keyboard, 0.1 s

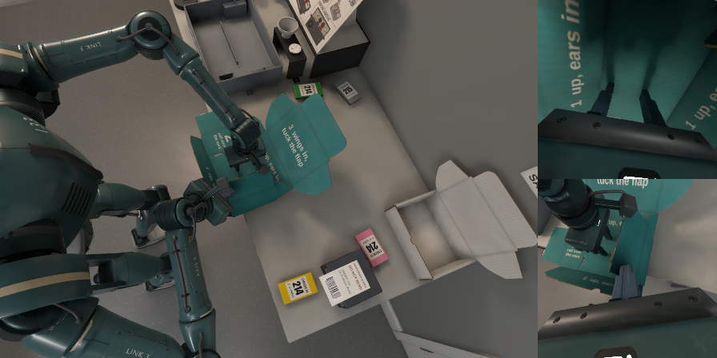R -53 754 237, 45 76 46, 73 -2 -68, 0. L -16 867 369, -1 100 2, -92 0 -40, 45. Base. Camera 1682, 6 94 35, 100 -7 0

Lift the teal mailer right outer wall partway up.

R> d7 r11 s15 k1 q1 j1
